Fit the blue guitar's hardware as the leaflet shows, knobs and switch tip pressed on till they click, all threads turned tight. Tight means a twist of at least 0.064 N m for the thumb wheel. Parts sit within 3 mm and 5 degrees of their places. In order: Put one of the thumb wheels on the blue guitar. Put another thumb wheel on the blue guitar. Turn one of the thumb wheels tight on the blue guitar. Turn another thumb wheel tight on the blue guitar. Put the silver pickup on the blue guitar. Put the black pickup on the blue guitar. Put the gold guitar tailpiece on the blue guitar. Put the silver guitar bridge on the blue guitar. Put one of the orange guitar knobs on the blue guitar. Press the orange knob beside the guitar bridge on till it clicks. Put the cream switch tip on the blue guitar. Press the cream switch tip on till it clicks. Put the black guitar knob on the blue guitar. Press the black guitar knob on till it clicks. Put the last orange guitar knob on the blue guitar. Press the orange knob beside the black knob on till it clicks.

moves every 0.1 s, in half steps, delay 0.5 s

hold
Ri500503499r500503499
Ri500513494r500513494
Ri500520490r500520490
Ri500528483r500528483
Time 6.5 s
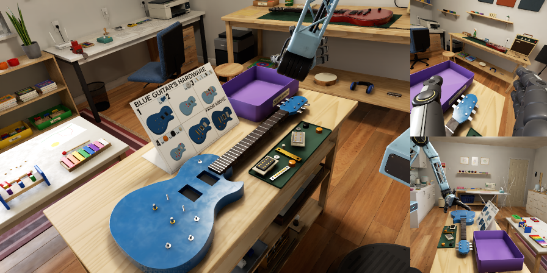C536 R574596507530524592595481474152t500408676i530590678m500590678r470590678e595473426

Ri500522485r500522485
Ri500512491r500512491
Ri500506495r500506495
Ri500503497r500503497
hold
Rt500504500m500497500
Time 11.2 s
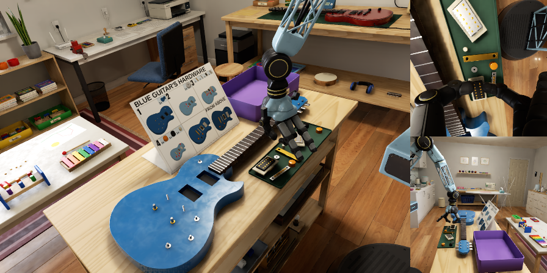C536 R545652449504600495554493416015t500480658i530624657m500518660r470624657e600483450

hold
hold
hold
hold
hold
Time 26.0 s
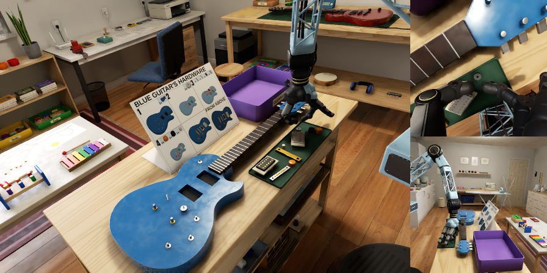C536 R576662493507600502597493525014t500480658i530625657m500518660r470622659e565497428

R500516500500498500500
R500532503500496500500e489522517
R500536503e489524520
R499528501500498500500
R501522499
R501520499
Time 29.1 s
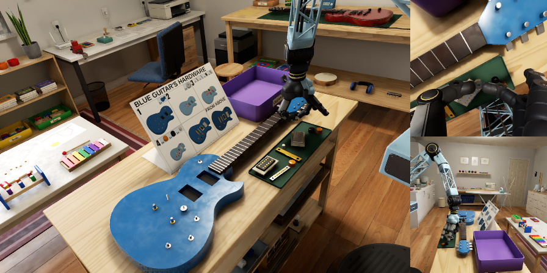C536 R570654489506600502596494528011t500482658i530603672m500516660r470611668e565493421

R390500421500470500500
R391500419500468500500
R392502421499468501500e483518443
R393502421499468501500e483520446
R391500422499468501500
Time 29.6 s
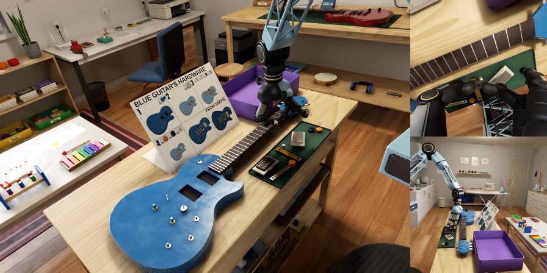C536 R544646470506600503591493541011t500482658i530602673m500516660r470611668e562490397

R394498422500468500500
R394500422500468500500
R393500421499468501500
R391500422499468501500
R393500424499468501500
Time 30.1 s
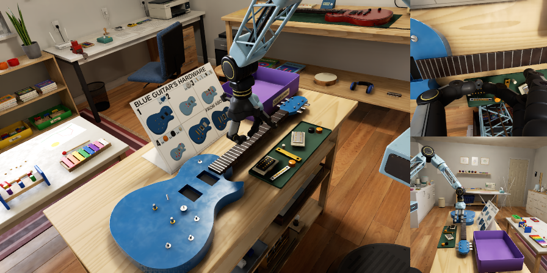C536 R515647449506600504576493565011t500482658i530602673m500516660r470611668e558494381

R393500421500468503500e477538469
R394500422500468503500e476542470
R394500422499470501500e475546475
R397502425499472501500
R408506434499476501500
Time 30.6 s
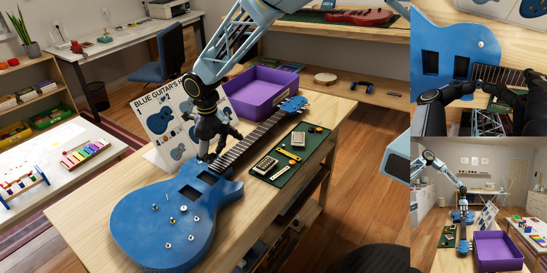C536 R487646429505600506554493584011t500482658i530602673m500516660r470611668e553501371

R422510445500482503500
R452516466500488503500
R477520483
R493514496499498501500
R497508500
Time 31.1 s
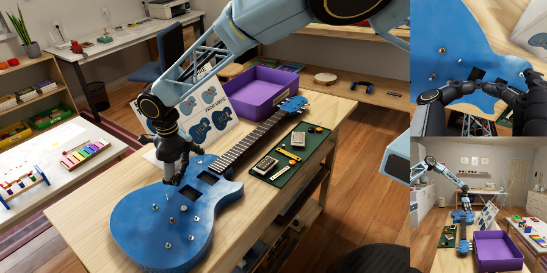C536 R460647409503600507529493595011t500482658i530602673m500516660r470611668e546513364

hold
hold
hold
hold
hold
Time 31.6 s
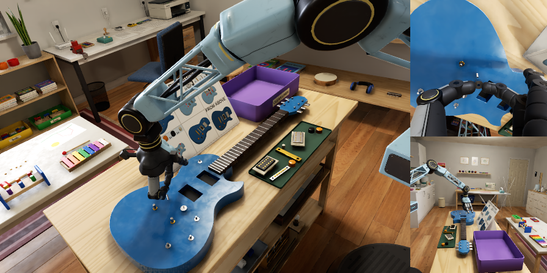C536 R450651402502600507522493597011t500482658i530602673m500516660r470611668e542522362

R499506501500500503500
R499512501499500504500
R499518501
R500520500
R500524497
R500526497
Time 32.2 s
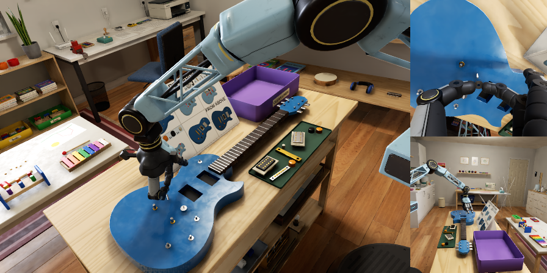C536 R450651402502600506522493597011t500482658i530602673m500516660r470611668e541522363

R500526500
R501524501
R501514501
hold
R500498500t500504498m500496499r500501499
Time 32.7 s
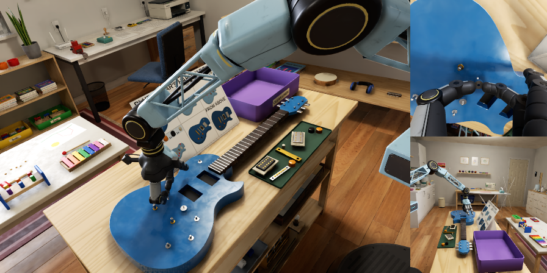C536 R450656402500600506522494597011t500482658i530602673m500516660r470611668e540524363

hold
hold
hold
hold
R500496500
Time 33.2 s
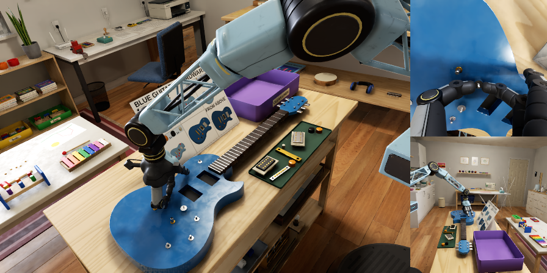C536 R450661402500600506522494597011t500482658i530602673m500516660r470611668e539527364

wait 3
Rt500502499m500497499r500502498
Rt500499500m500499500r500501500
Rm500501500
Rr500502499
R501500501t500498500i500501499m500502500r500502499
Ri500511493m500502499r500509494
Ri500516489m500501499r500510493
Ri500517488r500511492
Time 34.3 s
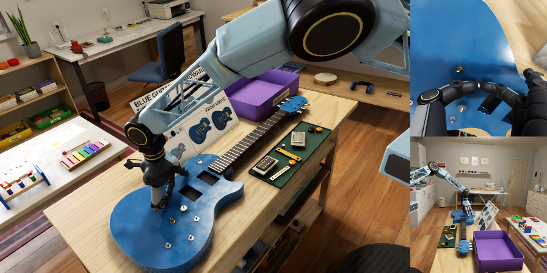C536 R450660402500600506522494597011t500482658i530602673m500516661r470606672e539526364

R500484500i500512491r500509492
R500458500i500507494r500506494
R500442500i500504497r500505496
R503446500r500503497e514474492
R500466500i500501499
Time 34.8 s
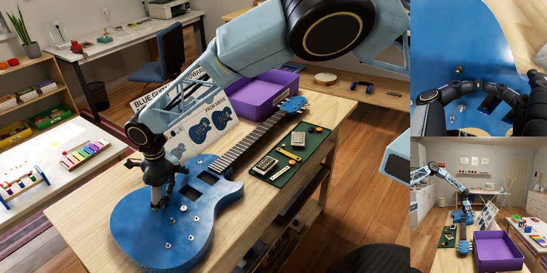C536 R450660403500600506522494597014t500480658i530611667m500518661r470614666e539526364

R500486500r500505496
Ri500500499r500507494
Ri500504496
Ri500505496
hold
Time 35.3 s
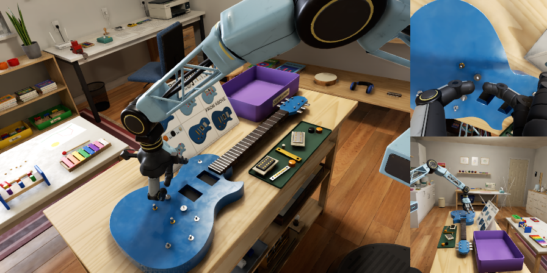C536 R450651403500600506522494597015t500480658i530625657m500518660r470620662e542521363

hold
Ri500501499
hold
hold
Rt500497503m500503503
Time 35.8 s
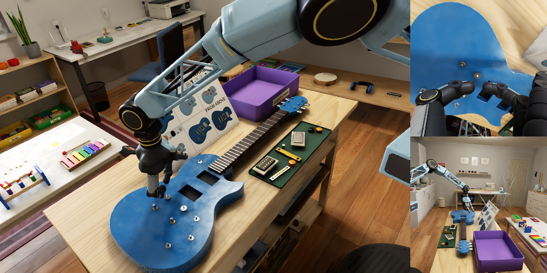C536 R450649403500600506522494597015t500480658i530622660m500518660r470624658e542520363

R503500500t500482514m500518513
Rt500459521m500544520
Rt500442516m500559515
Rt500447506m500552504
Rm500532497
Rt500480496
hold
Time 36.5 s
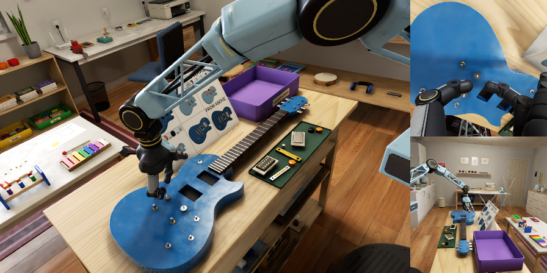C536 R450649403500600506522494597034t500472667i530625657m500528669r470625657e542520363

hold
R500500500500468497500t500501499m500497500
R500500500500438497500t500506499m500493500
R500498503499422496500t500509499m500490500
R500498500499422496500t500510499m500490499
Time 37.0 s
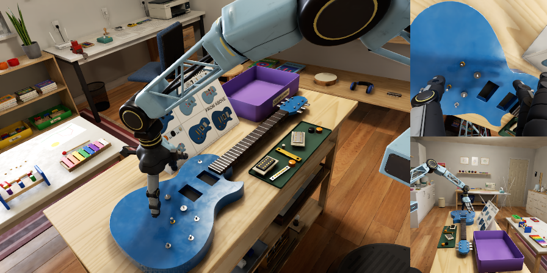C536 R450649402500600506522494597152t500411677i530625657m500589678r470625657e542520363

R500498500499424496500t500510500m500490500
R500500500499424496500t500508500m500490500
R501498501499424496500t500507500m500489500
R501498501497424497500t500506500m500489500
R500500500497424497500t500507500m500489500e503492534
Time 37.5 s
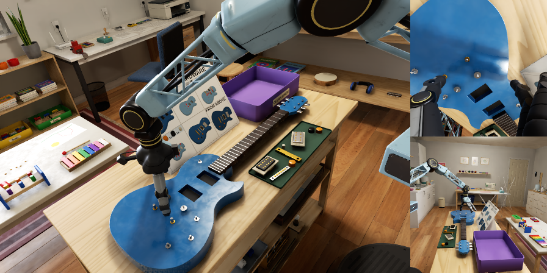C536 R450649403500600505479495598141t500416676i530625657m500581678r470625657e543518367

R500500500497424497500t500507500m500489500
R500500500497424497500t500508500m500488500
R501498501497422497500t500508500m500488500
R501498501499422499500t500509500m500488500
R500498500499424499500t500509500m500488500
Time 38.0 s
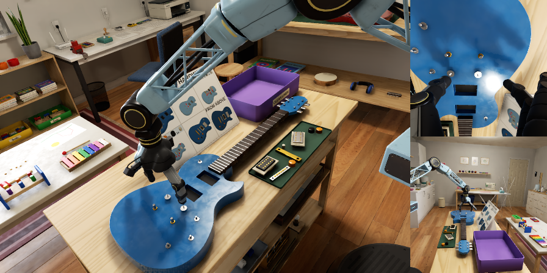C536 R450649402500600504421497562114t500427676i530625657m500564678r470625657e543515377

R500500500499424499500t500509500m500488500
R501500501497424500500t500509500m500488500
R501500501497424500500t500509500m500489500
R500498500499424499500t500509500m500489500e500502531
R500500500499424499500t500510500m500488500
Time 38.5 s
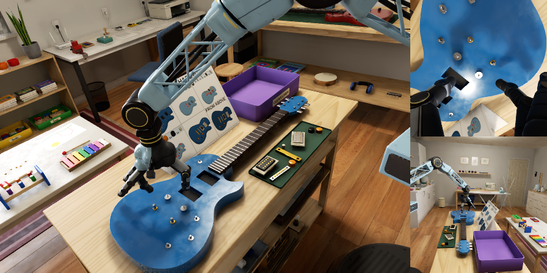C536 R450649402500600502400500496086t500438676i530625657m500547678r470625657e544513387

R500500500500424500500t500511500m500488500
R500500503500424500500t500512500m500488500
R500500500500424500500t500512500m500495500
R500500500500424500500t500513500m500496500
R501500501500424500500t500513500m500498500
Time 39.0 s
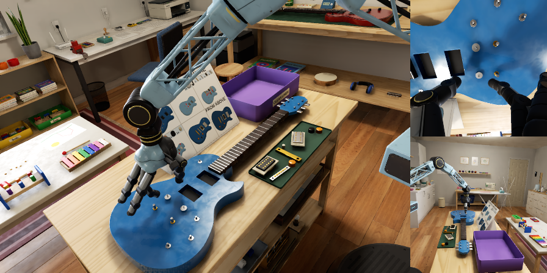C536 R450649402500600500426500432056t500450676i530625657m500530678r470625657e544513397

R501498501500422500500t500513500
R500500500500422500500t500512500
R500500500500424500500t500510496i500498502m500485494r500498501
R500500500500424500500t500502499i500500499m500499500r500500499e501508524
R501500501500424500500t500502500m500502501r500501499
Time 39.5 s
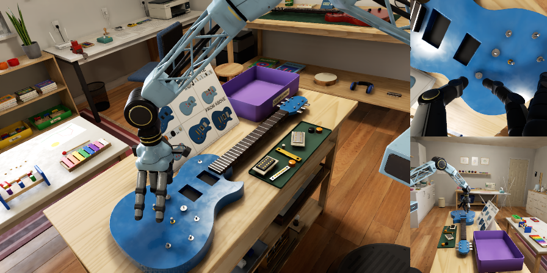C536 R450649402500600500487500401028t500467677i530625657m500518678r470625657e545514406

R501500499500424500500i500501499r500503497
R501500501500424500500i500503497r500503497
R500498500500428500500i500503497r500505496
R500500500500454500500i500504496m500501500r500505496
R500500500500482500500
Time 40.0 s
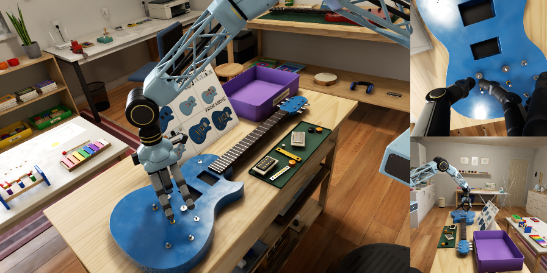C536 R450649403500600500554500416008t500480675i530623658m500511676r470620661e546516414

hold
Rr500501499
hold
hold
R500524497
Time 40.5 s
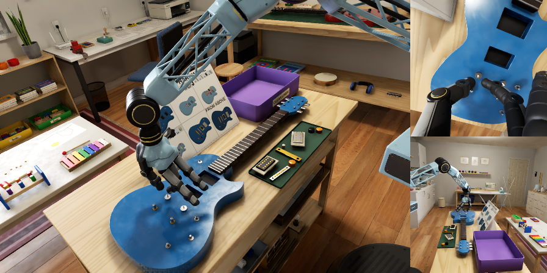C536 R450649402500600500591500458012t500481676i530621661m500516678r470623658e546518421

R500546497
R499552499
R499536501500506500500
R501518501500538500500
R501510501500574500500
R503506500500596500500t500501500
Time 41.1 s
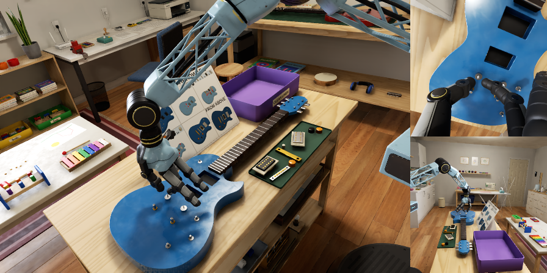C536 R450652402500600500591500458012t500481676i530621660m500516678r470625657e546519421

R503506500500602500500m500497499
R503506500500602500500m500496499
R503506500500602500500
R503506500500602500500t500503499i500503497m500495498r500499501e493492451
R503506500499602499500t500507497i500500499m500489496r500496503
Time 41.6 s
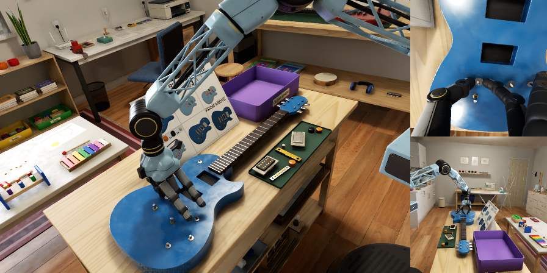C536 R449658402500600500571500429015t500480676i530621660m500519678r470625657e543523418

R501506499499602499500t500511496i500496503m500483493r500493506
R503506500500602500500t500514494i500494505m500479491r500493506
R501506499500602500500t500516494i500495504m500474489r500492506
R501506499499602501500i500496503m500474489r500492506
R501506499499602501500t500517493i500496503r500492506e496502451
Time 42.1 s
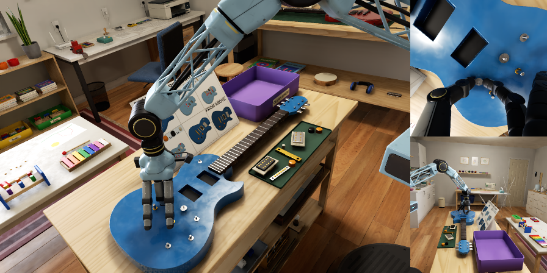C536 R449658402500600500487500401015t500481676i530621660m500518678r470625657e542519407

R503506497500602500500t500516493m500476489r500492505
R500506497500602500500t500515494i500497502m500477490r500492505
R501506499499602501500m500478491r500493504
R501506499499602501500t500514495r500493504
R500506497500600500500
